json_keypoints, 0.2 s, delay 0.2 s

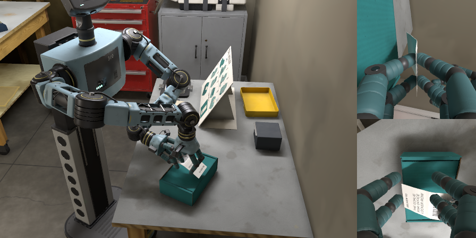R 542 -92 978, 0 0 -100, -100 -1 0, 40, tips 19 -28 131, 19 28 131, -19 28 131, -19 -28 131. L 480 -24 941, 98 1 -21, 21 0 98, 0, tips 19 5 130, 19 -6 130, -19 -4 130, -19 6 131. Base. Camera 983 -893 1826, -42 70 -58, 86 50 -1
{"right": {"points": [542.1, -92.2, 1097.5, 572.2, -91.8, 977.6, 512.1, -92.6, 977.5], "thumb": [18.7, -28.1, 131.2], "index": [18.6, 28.2, 131.2], "middle": [-18.6, 27.8, 130.9], "ring": [-18.6, -28.3, 130.9]}, "left": {"points": [362.7, -25.2, 965.8, 482.1, -23.6, 950.5, 478.0, -23.6, 930.9], "thumb": [18.9, 5.3, 130.1], "index": [18.6, -5.6, 129.8], "middle": [-18.6, -4.3, 130.3], "ring": [-18.6, 6.4, 130.9]}, "base": [0.0, 0.0, 0.000]}

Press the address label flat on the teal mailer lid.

{"right": {"points": [550.4, -75.6, 1081.6, 575.8, -75.2, 961.7, 525.4, -75.9, 961.6], "thumb": [18.7, -23.1, 131.2], "index": [18.6, 23.2, 131.2], "middle": [-18.6, 22.8, 130.9], "ring": [-18.6, -23.3, 130.9]}, "left": {"points": [358.8, -25.5, 946.2, 478.2, -24.2, 930.7, 474.0, -24.2, 911.2], "thumb": [18.9, -8.6, 122.9], "index": [18.6, 13.5, 118.8], "middle": [-18.6, 18.1, 116.5], "ring": [-18.6, -16.3, 117.3]}, "base": [-0.1, -0.1, 0.000]}
